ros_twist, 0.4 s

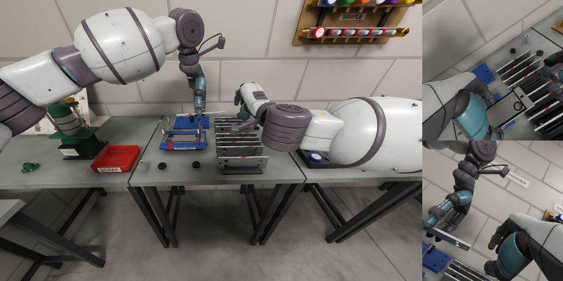R 759 -122 1004, 73 8 -68, 68 1 73, 26, tips 22 34 153, 30 81 155, 5 81 155. L 766 28 990, -45 -2 -89, -89 1 45, 53, tips 22 -19 153, 30 -92 154, 5 -92 155. Base. Head -1 37. Camera 268 -2 1229, 79 -2 -61, -2 -100 0

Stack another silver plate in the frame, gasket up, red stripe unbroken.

right_twist: {linear: {x: 0.127, y: -0.050, z: -0.057}, angular: {x: -0.08, y: 0.68, z: -0.05}}
right_gripper: {position: 0.026}
right_thumb: {thumb_x: 0.000, thumb_y: 0.000, thumb_z: 0.000}
right_index: {index_x: 0.000, index_y: 0.000, index_z: 0.000}
right_middle: {middle_x: 0.000, middle_y: 0.000, middle_z: 0.000}
left_twist: {linear: {x: 0.009, y: 0.092, z: -0.007}, angular: {x: 0.03, y: -0.54, z: -0.02}}
left_gripper: {position: 0.038}
left_thumb: {thumb_x: 0.000, thumb_y: 0.000, thumb_z: 0.000}
left_index: {index_x: 0.000, index_y: 0.000, index_z: 0.000}
left_middle: {middle_x: 0.000, middle_y: 0.000, middle_z: 0.000}
cmd_vel: {linear: {x: 0.000, y: 0.000}, angular: {z: 0.000}}
head: {pan: 0.00, tilt: 0.00}
